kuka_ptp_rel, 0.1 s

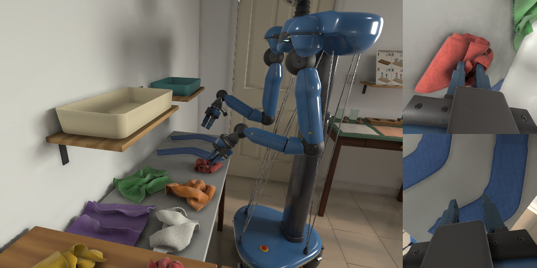R joints 14 -7 125 24 -95 -42, 458 -218 99, 43 31 -85, 57 -82 -1, 44. L joints -23 -23 121 -26 -63 121, 430 161 40, 69 14 -71, 72 0 69, 20. Torso joints 672. Base. Camera 433 1207 577, 3 -94 -35, -100 -5 2

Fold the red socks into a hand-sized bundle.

L: PTP_REL {A1 -0.45, A2 -0.05, A3 0.63, A4 -0.29, A5 -1.09, A6 -0.81}
L: GRIP(29.1)
